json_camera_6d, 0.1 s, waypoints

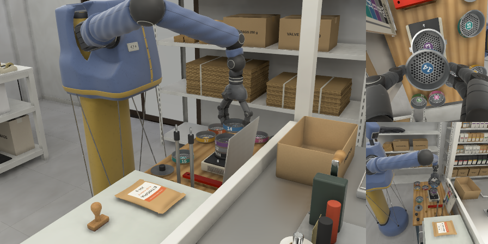R 229 1 1647, 3 94 35, -66 -25 71, 94, tips 0 -59 176, 15 58 178, -15 57 178. Base. Camera 1556, -4 -93 -36
{"arm": {"position": [0.229, 0.001, 1.647], "rotation": [-0.755, 0.254, -0.605, -0.655, -0.247, 0.714], "gripper": 0.094, "thumb": [0.000, -0.059, 0.176], "index": [0.015, 0.058, 0.178], "middle": [-0.015, 0.057, 0.178]}, "base": [0.000, 0.000, 0.000]}

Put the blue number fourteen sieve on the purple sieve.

{"arm": {"position": [0.216, 0.010, 1.638], "rotation": [-0.756, 0.252, -0.604, -0.653, -0.245, 0.716], "gripper": 0.080, "thumb": [0.000, -0.028, 0.173], "index": [0.015, 0.031, 0.176], "middle": [-0.015, 0.031, 0.176]}, "base": [-0.001, 0.000, 0.000]}
